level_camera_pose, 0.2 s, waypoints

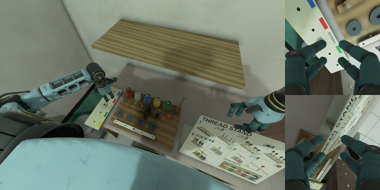R 380 396 132, 0 100 -1, 11 -1 -99, 29, tips 19 -23 131, 19 23 131, -19 23 131, -19 -23 131. L -224 568 342, -3 100 0, 62 2 -78, 21, tips 19 19 131, 19 -19 131, -19 -19 131, -19 19 131. Base. Head 18 58. Camera 730, 0 85 53, 100 0 0
R595599283500600499511499401029t500500500i500500500m500500500r500500500 L444642335497600500562502422021t500500500i500500500m500500500r500500500 B500500500 E500500

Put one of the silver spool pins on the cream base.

R595599283500600499511499401030 L457641336499600500555500416022 E499500
